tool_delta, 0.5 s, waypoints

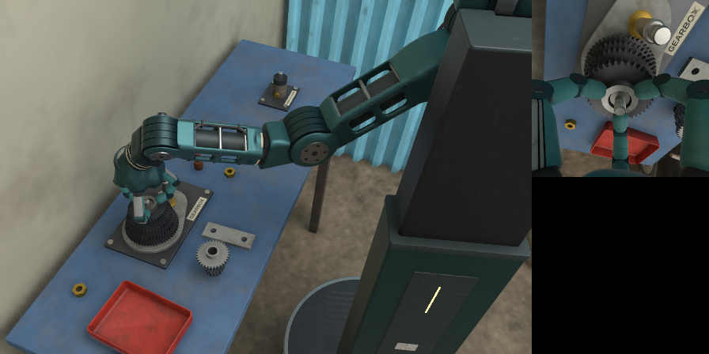R -222 811 652, 0 100 0, 87 0 -49, 34, tips 0 -26 136, 22 13 136, -21 12 136. Base. Camera 897, 2 74 68, 100 -3 0

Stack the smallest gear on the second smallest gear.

R499501503500500500486t500504498i495496497m505497497 B500500500
